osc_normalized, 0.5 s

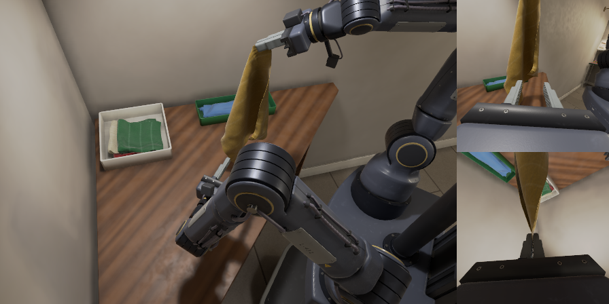R 479 -119 447, 82 12 -56, -15 99 0, 2. L 438 55 189, 6 -100 0, -100 -6 1, 44. Base. Camera 233 519 889, 28 -56 -78, -87 -49 4

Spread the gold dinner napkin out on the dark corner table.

[0.000, 0.000, 0.000, 0.000, 0.000, 0.000, 0.94, -0.002, 0.001, 0.000, 0.000, 0.000, 0.000, 0.20, 0.000, 0.000, 0.000]
